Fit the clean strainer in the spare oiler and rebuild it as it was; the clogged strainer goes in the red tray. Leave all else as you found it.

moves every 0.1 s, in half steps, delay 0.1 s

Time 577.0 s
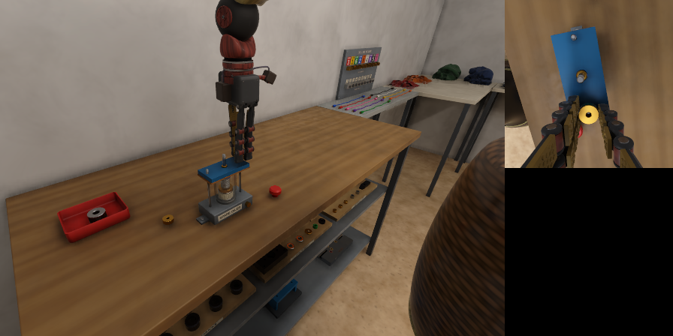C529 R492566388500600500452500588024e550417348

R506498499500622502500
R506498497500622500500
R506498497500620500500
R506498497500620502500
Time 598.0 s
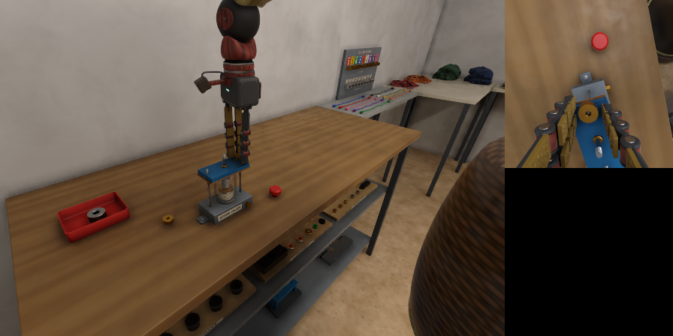C529 R492567387500600500550500413034e550417349

R495438493500478500500
R484424488500458500500
R463430478500438500500
R446452466500422498500
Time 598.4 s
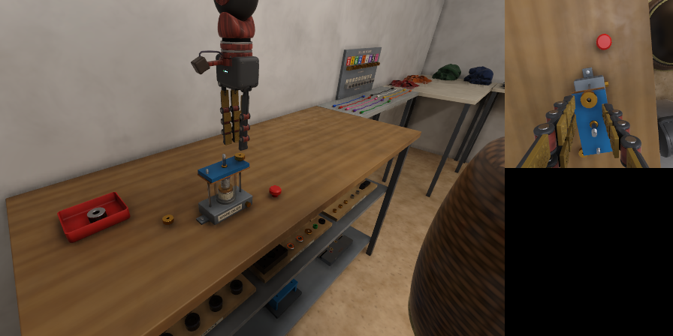C529 R490556386499600501563501423037e553411345

R429480458500410498500
R418504455500402498500
R420526453500398500500
R426542454500398502500
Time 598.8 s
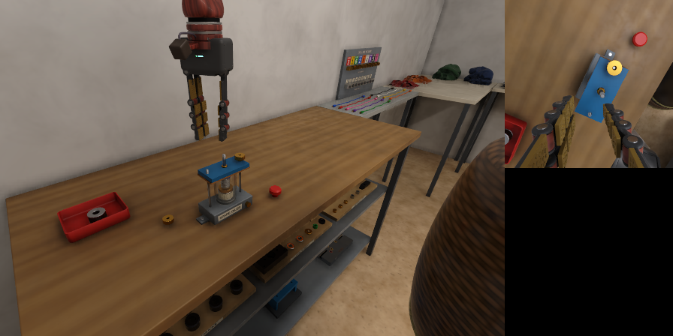C529 R475551378501600500597499478038e546413341

R435554459500400502500
R439564465500400500500
R448576470498398500500
R457586475498398502500
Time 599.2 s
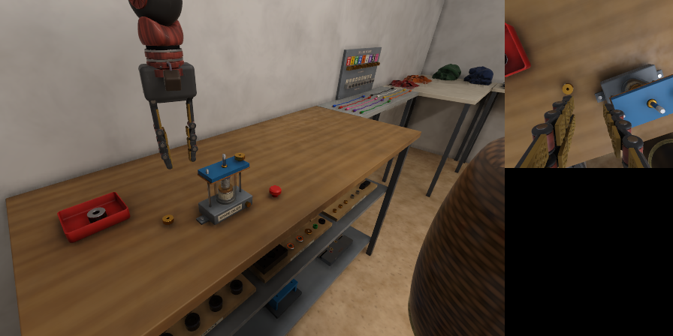C529 R459562369501600501586499551038e534424338

R470592481500400504500
R480590486500406502500
R489578491500432502500
R498562496500462502500
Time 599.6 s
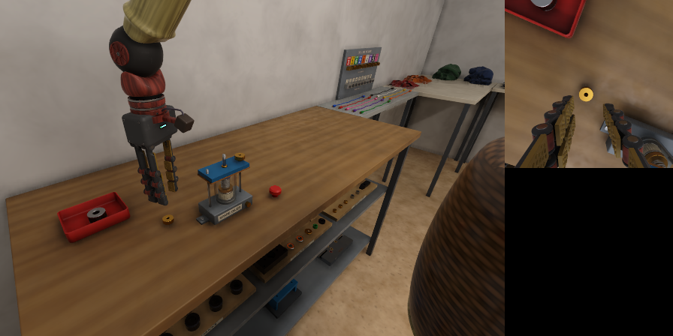C529 R451582365501600500528500596038e523440339

R502538500
R504518500500496502500
hold
R504498500
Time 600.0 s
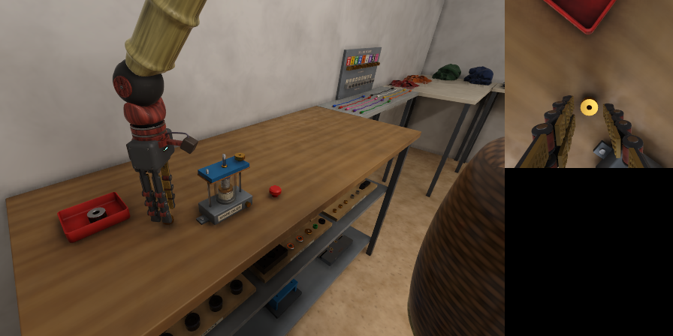C529 R450593364501600500510500599038e520447339

hold
hold
R502510500
R502522500
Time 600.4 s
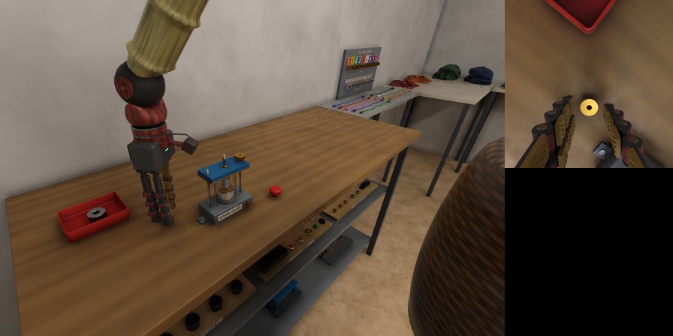C529 R450593364500600500510500599038e520447339

R504524500
R502516500
hold
hold
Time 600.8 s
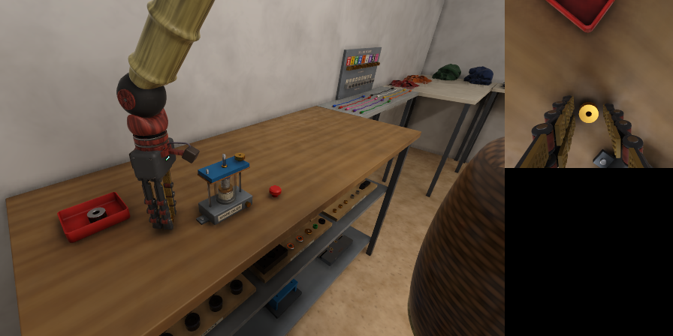C529 R450598364500600500510500599038e519451340

hold
hold
R504498500
R504498500500500502472
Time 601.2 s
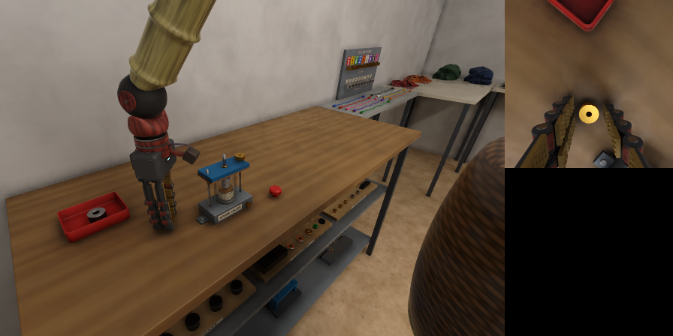C529 R450598364500600500510500599038e519451340

hold
hold
hold
hold
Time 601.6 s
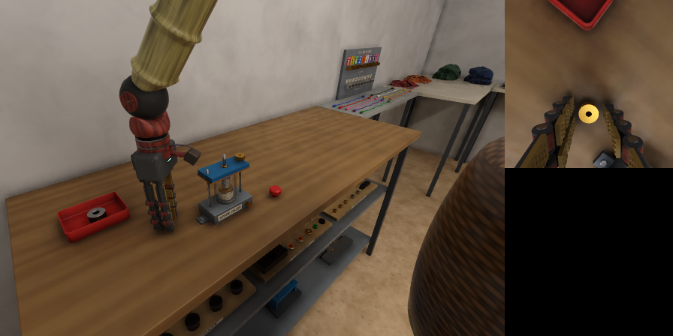C529 R450598364500600500510500599038e519451340

hold
hold
hold
hold
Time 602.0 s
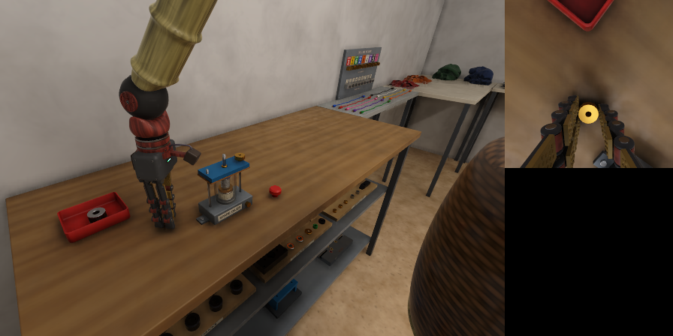C529 R450598364500600500510500599025e519451340

hold
R502492500
R504474500500492500500
R504452500500478500500
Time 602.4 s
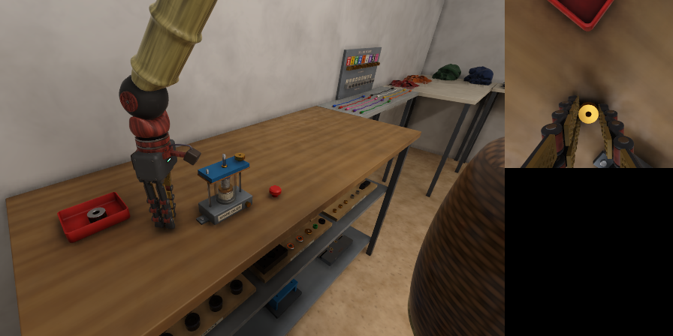C529 R450598364500600500510500599024e519451340

R506438499500448500500
R510434499500416498500
R512434501500400498500
R512434503500398500500
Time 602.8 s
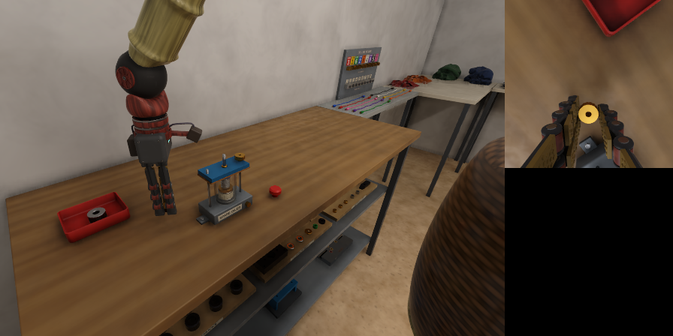C529 R451587364500600500473500596024e523442339

R519438504502398500500
R525438505502398498500
R531440506500396498500
R535444508500396498500
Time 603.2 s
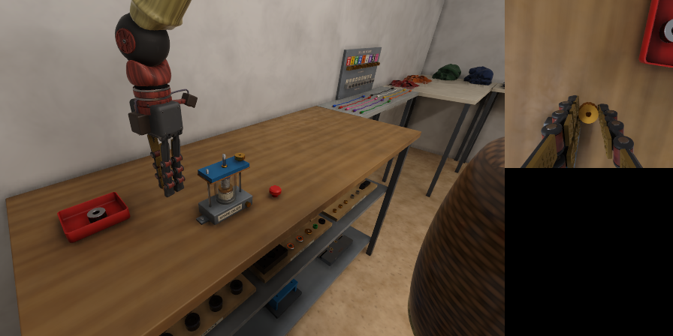C529 R455574365500600500413499550024e528432338

R542452511500398500500
R548456512500398500500
R554464512500396498500
R556476513502400498500
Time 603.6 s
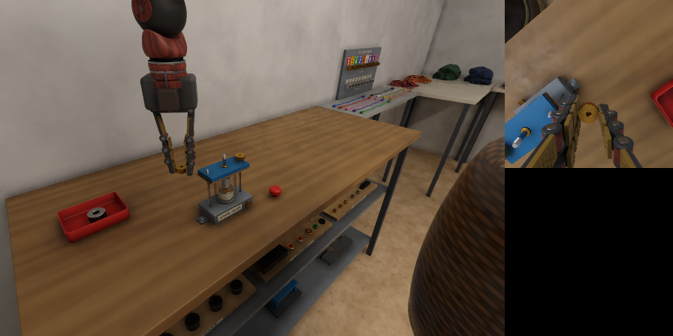C529 R464563368499600500406499465024e538420338

R554494514502420500500
R546504511500444500500
R527508505500470498500
R510508501
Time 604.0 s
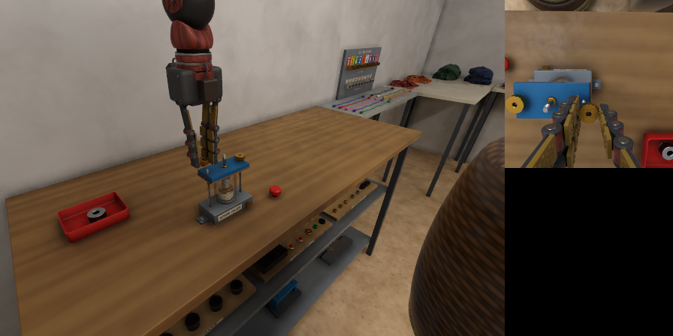C529 R474562371499600500435500424024e542417339

hold
hold
R504496500
hold
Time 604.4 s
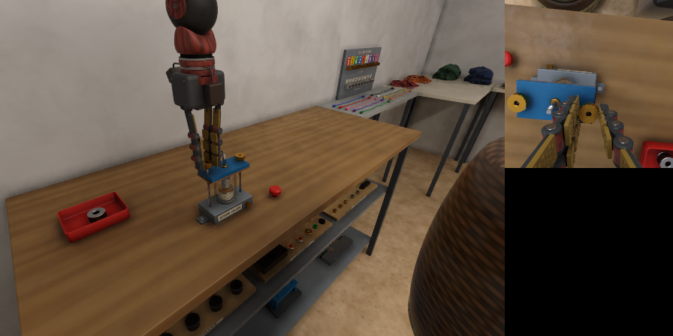C529 R474564371500600500438500422024e542418340

hold
hold
R500498498
hold
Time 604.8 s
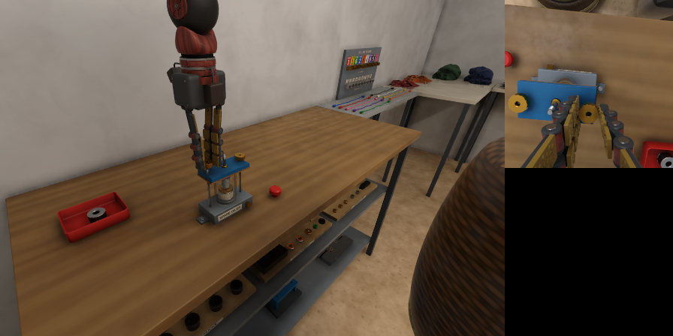C529 R475564371500600500438500422024e542418340

R502502500
R502506500
R504510500
R502508500
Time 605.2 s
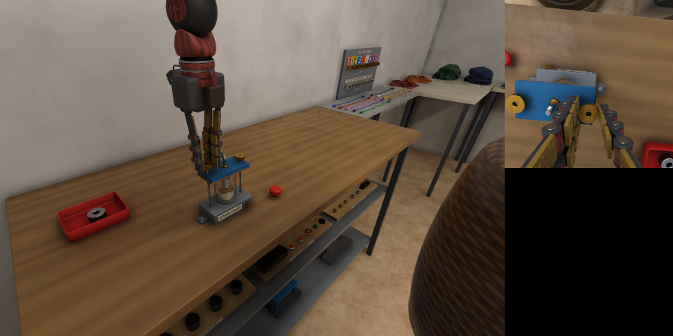C529 R474565371500600500438500422024e541419340

hold
hold
R502498500500548502500
R502498500500600502500
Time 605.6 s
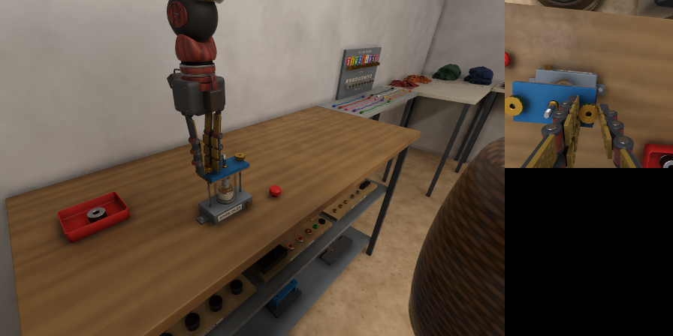C529 R474566371500600500438500422024e540420340

R502498498500618502500
R502498498500620502500
R502498498500620502500
R502498498498620502500
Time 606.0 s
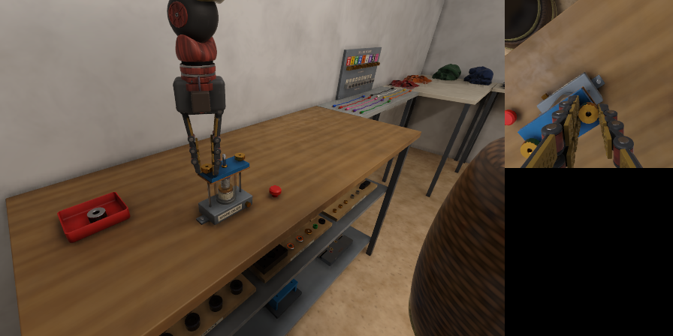C529 R474566371500600500400500491024e540420340

R502498498498620502500
R502498498500620502500
R502498498500620502500
R502496498500620502500
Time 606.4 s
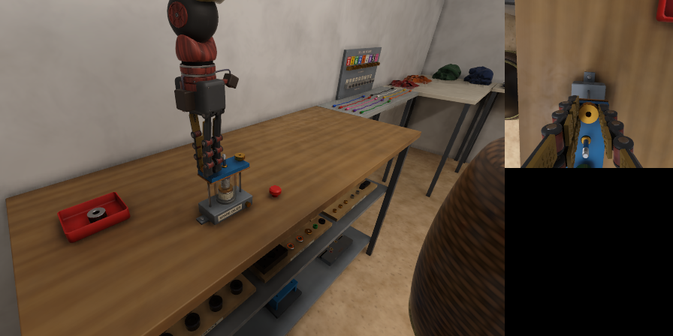C529 R475566371500600500430500572024e540420340

R500496498500620502500
R500496498500620502500
R500496498500620502500
R500496498500620502500
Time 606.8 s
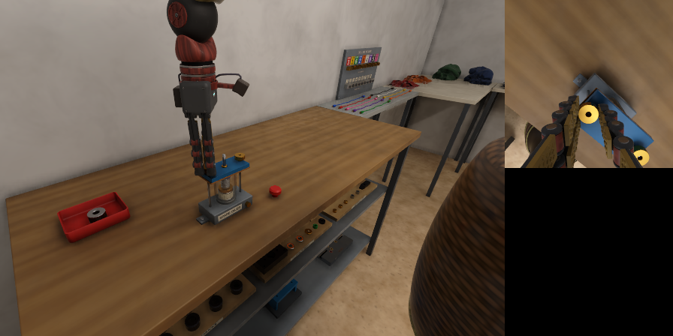C529 R475566371501600500513500599024e540420340

R500496498500620502500
R500496498500622502500
R500496498500622502500
R500496498500620502500
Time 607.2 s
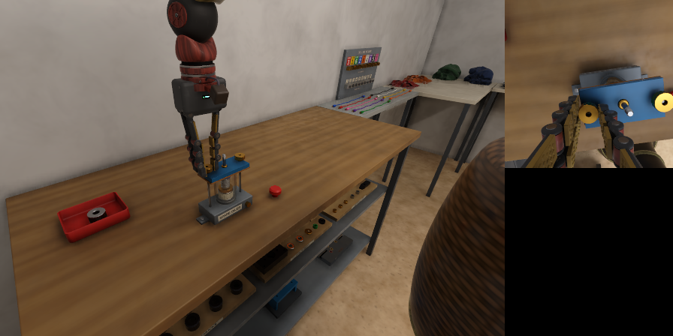C529 R475567371501600500586499551024e540420340

R500496498502620502500
R500496498502620502500
R500496498500620502500
R500496500500620502500
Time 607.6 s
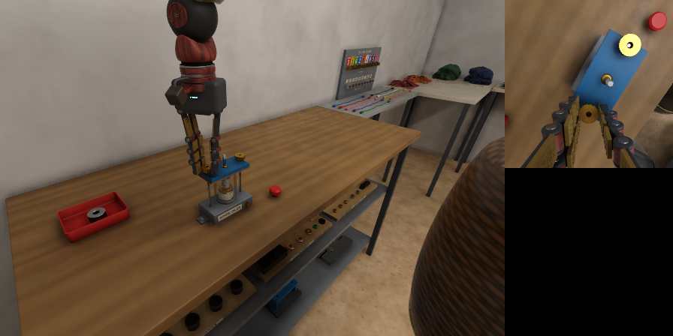C529 R475567371501600500594499465024e540420340

R500496500500620502500
R500496500500620502500
R500496500500620502500
R500496500502612502510
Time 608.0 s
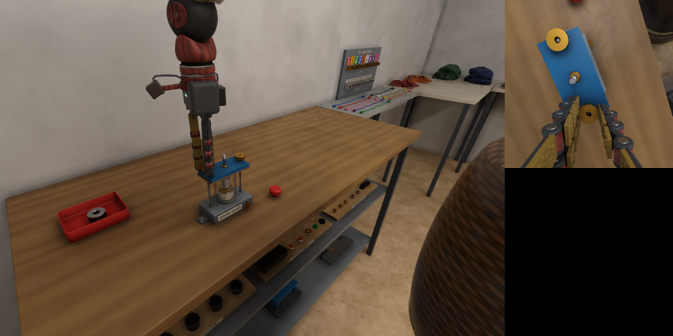C529 R475567371501600500531499405024e540420340

R500496500502572502500
hold
R502496500500504502500
hold
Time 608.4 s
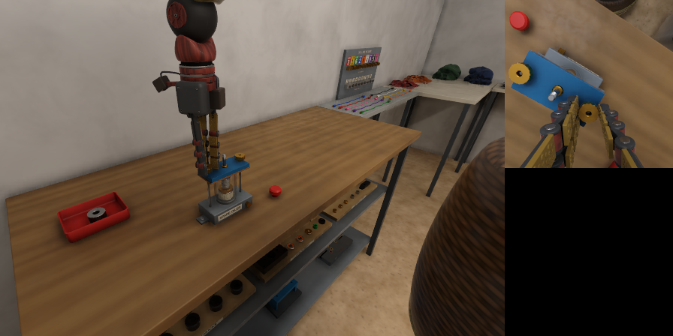C529 R474567371500600500478500403029e540420340

hold
R504494498500492500500
R502496498500450500500
R502496500500406500500
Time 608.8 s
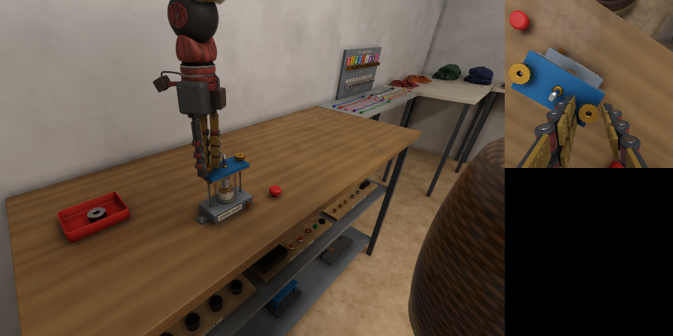C529 R474567371500600500480500402034e540420340

R502496500500386500500
R504496500500380500500
R504496498500380500500
R504496498500380500500
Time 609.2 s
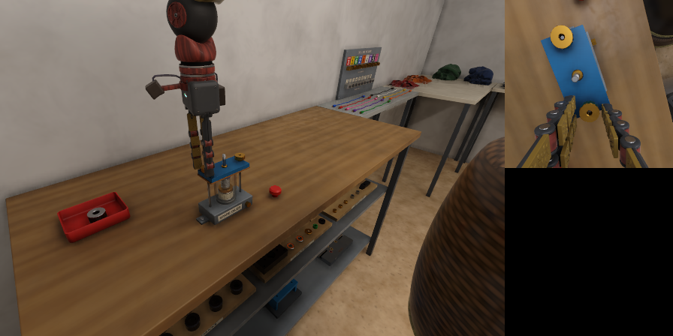C529 R474567371500600500556500417034e540420340

R502496500500382502500
R502496500500382500500
R504496500502380500500
R502496500502380500500
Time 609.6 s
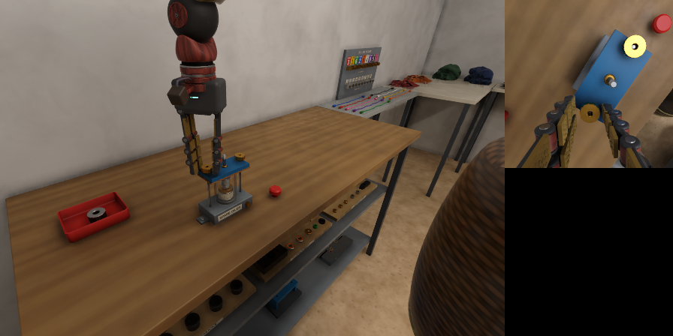C529 R474567371500600500600500491034e540420340

R504496500500382500500
R502496500500382500500
R504496500500380500500
R504496500500380500500
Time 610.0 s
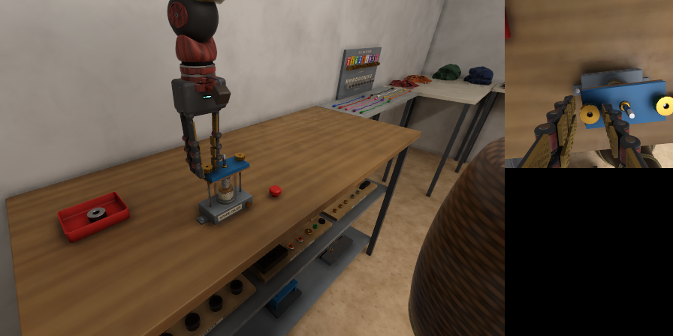C529 R474567371500600500560500580034e541420340

R502496500500380500500
R502496498502380500500
R502496498502382500500
R504496498500382500500
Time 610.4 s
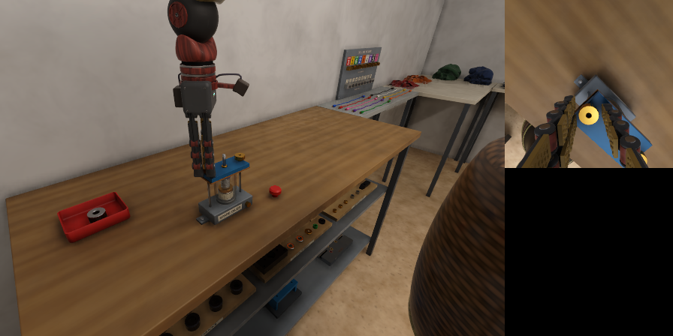C529 R474566371500600500475500597034e540420340

R504496500500380500500
R504498500500388500476
R502498500500432500500
R502496500500476500500
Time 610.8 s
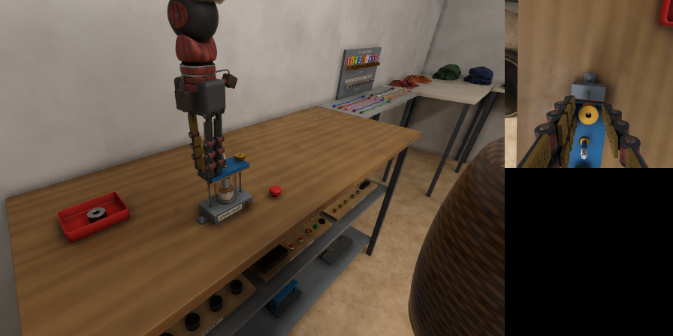C529 R474567371500600500415500552034e540420340

hold
hold
hold
hold
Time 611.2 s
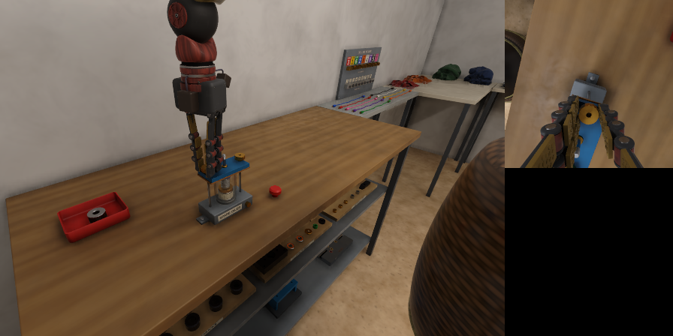C529 R474567371500600500410500543025e540420340

hold
hold
hold
R502496500502550502500
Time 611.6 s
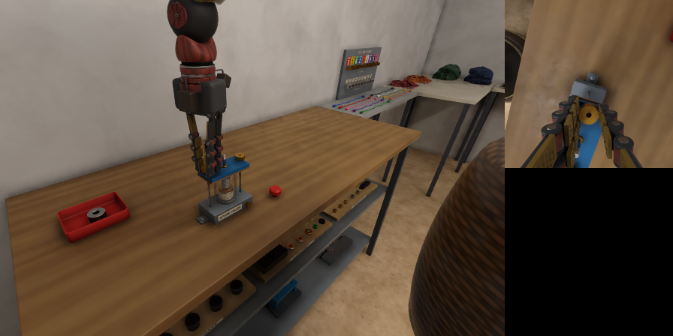C529 R474567371500600500410500543024e540420340

R502496500500600502500
R502496500500618502500
R502496500500618502500
R502496500500618500500
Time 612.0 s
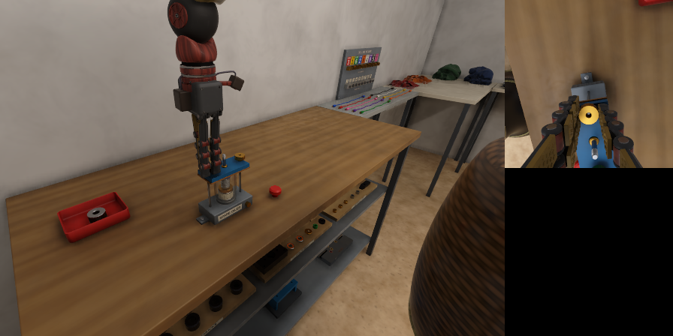C529 R474567371500600500449500586024e540420340

R502496498500620502500
R502496498500620502500
R502496498500620502500
R502496498500620502500
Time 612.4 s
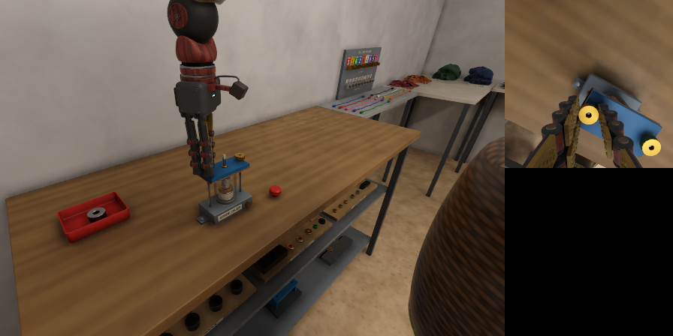C529 R474567371500600500535500594024e540420340

R502496498500618502500
R502496498498618502500
R502496498498620502500
R500496498500620502500
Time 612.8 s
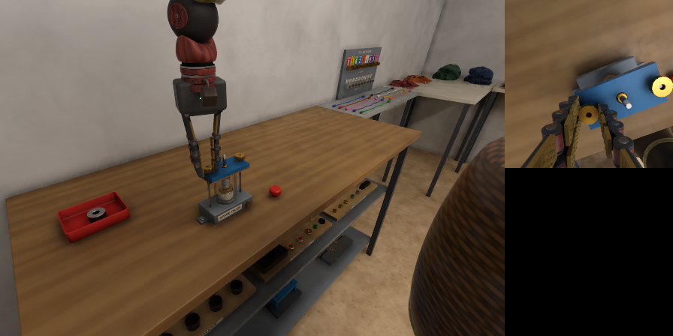C529 R475567371500600500595500531024e540420340

R500496498500620502500
R500496498500620502500
R500496498500618502500
R500496498500618502500
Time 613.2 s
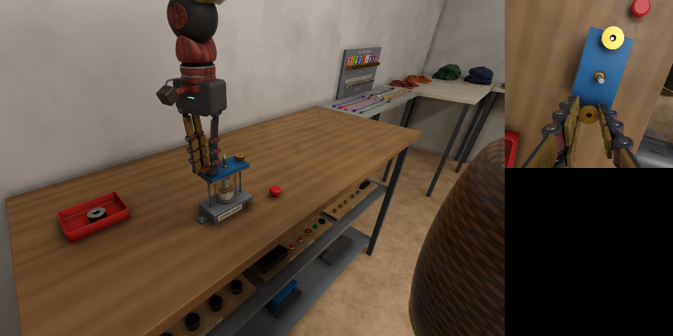C529 R475567371501600500583499444024e540420340

R500496498500620504500
R500496498500620504500
R500496498500612502510
R500496498500570502500
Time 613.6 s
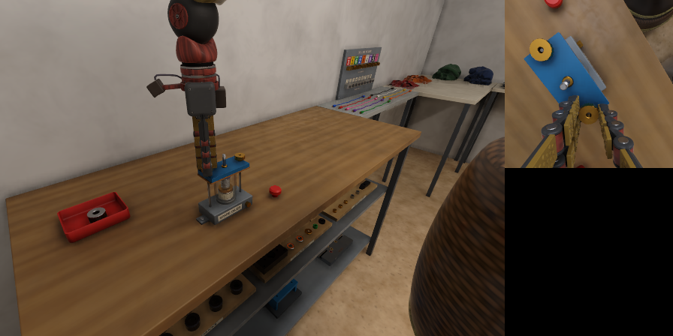C529 R475567371500600500509500400024e540420340

R500494498500524502500
Re498514502
hold
R504496500
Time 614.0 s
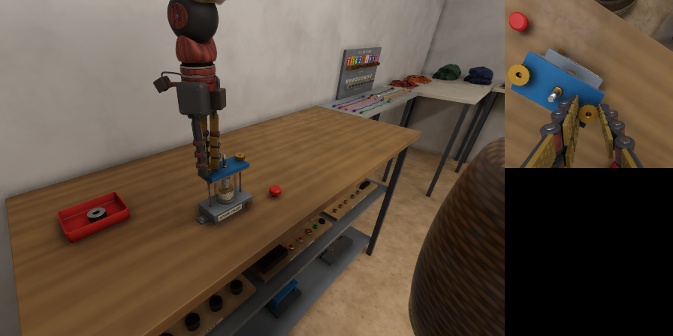C529 R474567371500600500478500403032e541420340

R506498499500492500500
R504498500500450500500
R504498500500406500500
R504496500500384500500
